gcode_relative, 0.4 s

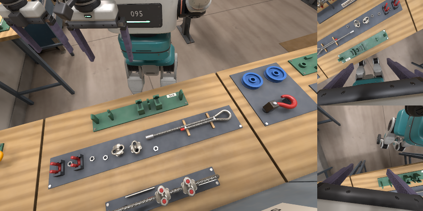R 280 -340 262, 0 0 -100, 0 100 0, 128. L 367 -64 300, 0 0 -100, 0 -100 0, 128. Base. Camera 742 141 646, -48 -7 -87, -6 100 -5

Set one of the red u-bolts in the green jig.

T1 G91 G1 X0.4 Y-0.1 Z-0.1
M100 (base) 18.6 1.9 13.5
